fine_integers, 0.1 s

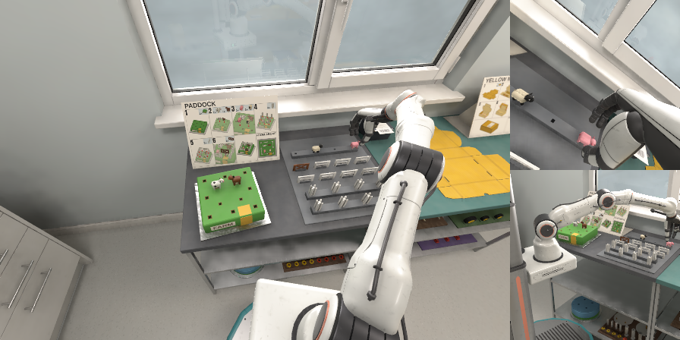R 875 -206 95, 0 0 -100, 96 29 0, 52, tips 21 30 177, 34 103 178, 9 103 178, -14 57 94, -30 56 85. Base. Camera 20 166 783, 64 9 -76, 14 -99 0
87537,-20642,9476,18743,25194,-45,5176,2087,2968,17657,3393,10283,17829,867,10264,17758,-1384,5683,9374,-2988,5573,8461,0,0,0

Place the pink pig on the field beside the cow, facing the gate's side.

87640,-20679,8873,18745,25195,-44,4588,2087,3467,17657,3393,9683,17829,867,9864,17758,-1391,5676,9363,-3003,5587,8448,-8,-12,0
